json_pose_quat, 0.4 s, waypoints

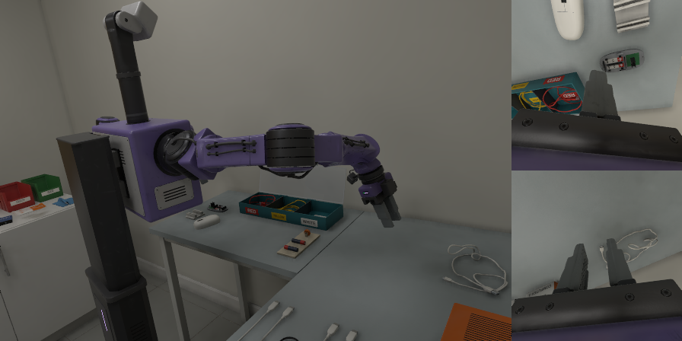R 490 -531 144, 17 -30 -94, 98 -1 18, 28. L 376 257 163, 17 -13 -98, 28 96 -8, 0. Base. Camera -336 -1012 573, 60 76 -26, 76 -64 -12
{"right": {"position": [0.490, -0.531, 0.144], "rotation": [0.171, 0.708, 0.684, -0.042], "gripper": 0.028}, "left": {"position": [0.376, 0.257, 0.163], "rotation": [0.095, 0.138, 0.984, -0.052], "gripper": 0.000}, "base": [0.000, 0.000, 0.000]}

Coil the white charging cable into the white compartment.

{"right": {"position": [0.497, -0.642, 0.117], "rotation": [0.168, 0.726, 0.661, -0.089]}}
